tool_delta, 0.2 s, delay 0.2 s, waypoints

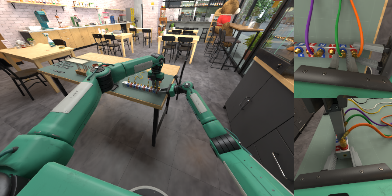R 100 453 624, -85 38 35, 38 0 92, 35. L 63 423 645, 0 100 -1, 86 -1 -51, 18. Camera 473, 0 64 77, 100 0 0

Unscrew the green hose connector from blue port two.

R500500500501500499490 L500500500501500556492
